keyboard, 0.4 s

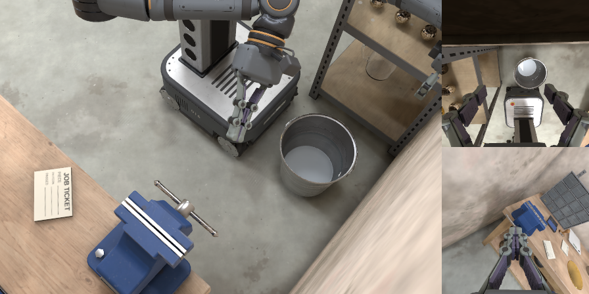R 40 734 358, -30 50 -81, -84 -54 -2, 0. L 582 1081 676, 0 100 0, -66 0 -75, 106. Camera 1795, 1 91 41, 100 -2 0

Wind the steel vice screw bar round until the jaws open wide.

R> a2 f18 s26 k13 e4 l3
